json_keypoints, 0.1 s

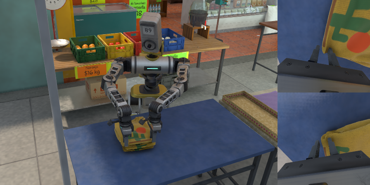R 615 -181 84, 4 1 -100, -98 -22 -4, 28. L 579 -24 84, 4 -4 -100, -98 -22 -3, 28. Base. Camera 1854 -164 1091, -88 4 -48, 3 100 2
{"right": {"points": [610.6, -182.6, 203.9, 638.1, -176.2, 84.8, 591.5, -186.6, 83.1]}, "left": {"points": [574.1, -18.6, 203.5, 556.0, -29.0, 82.9, 602.8, -18.5, 84.5]}, "base": [0.0, 0.0, 0.000]}

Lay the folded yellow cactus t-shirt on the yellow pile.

{"right": {"points": [610.9, -181.5, 202.1, 645.7, -173.9, 84.5, 593.9, -185.6, 80.4]}, "left": {"points": [575.9, -19.2, 202.8, 560.3, -28.4, 81.4, 610.8, -17.1, 85.2]}, "base": [-0.1, 0.0, 0.000]}
